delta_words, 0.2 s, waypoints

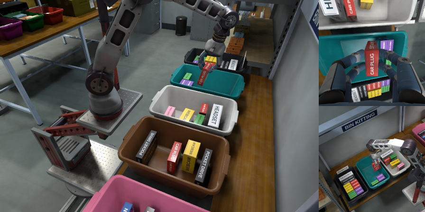R 243 488 901, -18 98 8, -88 -19 43, 28, tips 18 -22 146, 18 22 146, -18 21 146, -18 -22 146. Base. Camera 731, 0 64 77, 100 0 0

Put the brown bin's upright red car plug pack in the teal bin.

R right 2 down 12 away 2 tipaway 1 ccw 1 close 14t500508497i500488497m500487496r500512497 B500500500
